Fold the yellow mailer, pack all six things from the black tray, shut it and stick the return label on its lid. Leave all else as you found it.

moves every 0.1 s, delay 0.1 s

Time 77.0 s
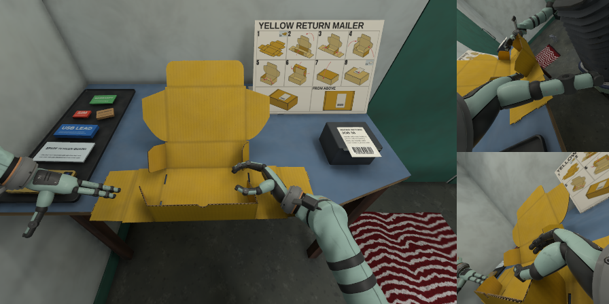C548 R507604320400501493493491599041t522513602i518566605m504567606e577626233 L415613308500600499403500476081t592513555i522379581m504372588e369557238 E500535

Rm499500499 L501498499
Rt488497499 L501498499
hold
Rt488497500
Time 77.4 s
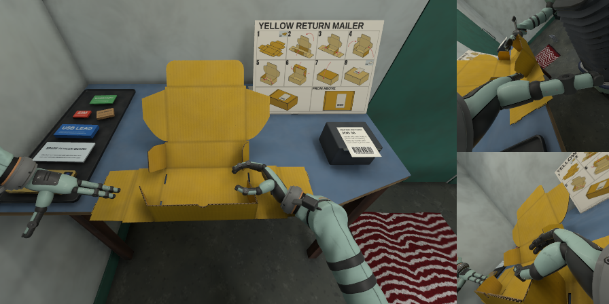C548 R507604320400501493493491599040t522513602i518566605m503566605e577626233 L415612308500600499403500476081t592513555i522379581m504372588e369557238 E500535

hold
R501502498500502502500t487497500
R502497498497503502500
R502493497495503502500t487497499
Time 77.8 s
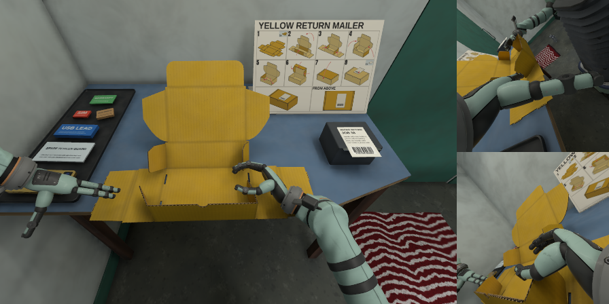C548 R507603319400501495495495600041t517513603i518566605m503566605e577626233 L415612308500600499403500476081t592513555i522379581m504372588e369557238 E500535

R502490497494503502500t489498499
R501487497495503501500
R501485497496503501500t496501500
R501485497497502501500t500502500
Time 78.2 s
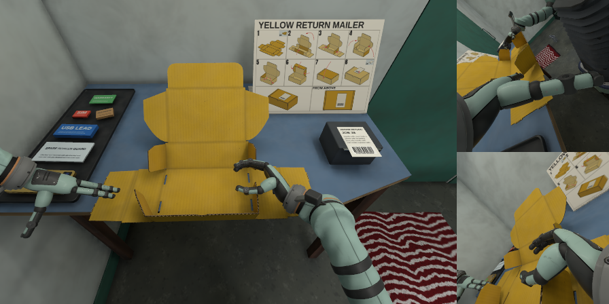C548 R507598318400500499499504600043t507511602i518566605m503567605e577626232 L414612308500600499403500476081t592513555i522379581m504372588e368556237 E500535

R501486497t504501502
R501488498501500500500t506501502
R501491498502499498500t505500502
R500493499502499496500
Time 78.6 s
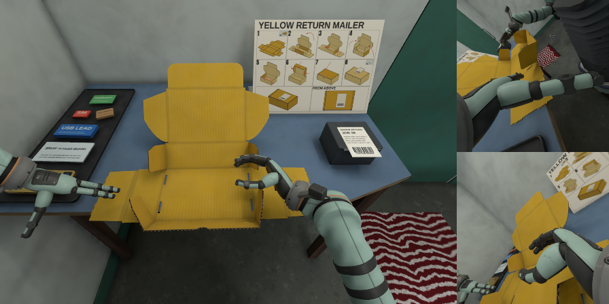C548 R507594318400502499499504600042t511512604i518566605m503567605e578625234 L415612308500600499403500476081t592513555i522379581m504372587e368556237 E500535

R499494500503498494500
R498494500503497492500
R497494501504497491500
R496495502505496489500
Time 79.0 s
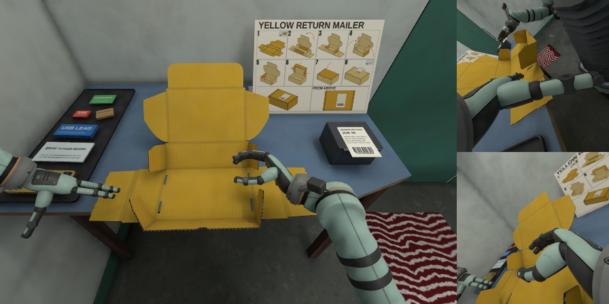C548 R506592318401513496496499600042t512512604i518566605m503567605e581623240 L415612308500600499403500476081t592513555i522379581m504372587e368556237 E500535

R496495502505495487500
R495496503505495485500
R495496503506494484500
R495496503505495485500
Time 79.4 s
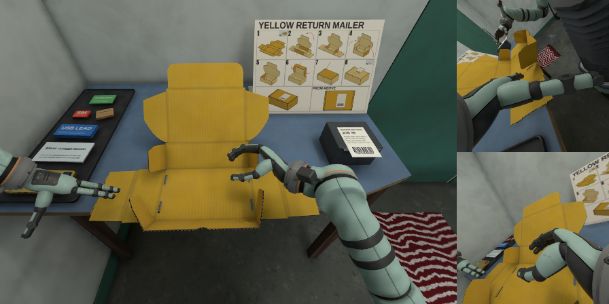C548 R504591320407536490487493599042t512512604i518566605m503567605e585618251 L415612308500600499403500476081t592513555i522379581m504372587e368556237 E500535

R496497502505496486500
R496498502505495487500
R496498502504495488500
R496498501504496488500e499488518
